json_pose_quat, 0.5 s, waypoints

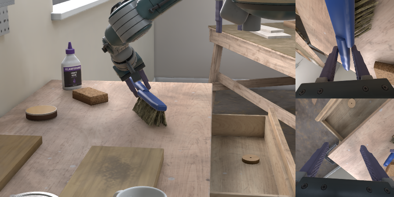R 295 -105 234, 0 0 -100, 0 100 0, 80. L 375 178 59, 33 -57 -75, 27 82 -51, 32. Camera -856 972 449, 80 -53 -27, -55 -83 -1
{"right": {"position": [0.295, -0.105, 0.234], "rotation": [0.000, -0.001, -1.000, 0.000], "gripper": 0.080}, "left": {"position": [0.375, 0.178, 0.059], "rotation": [0.202, 0.079, 0.932, -0.291], "gripper": 0.032}}

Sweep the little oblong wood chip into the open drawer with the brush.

{"right": {"position": [0.295, -0.105, 0.235]}, "left": {"position": [0.353, 0.095, 0.061], "rotation": [0.198, 0.057, 0.925, -0.319], "gripper": 0.000}}
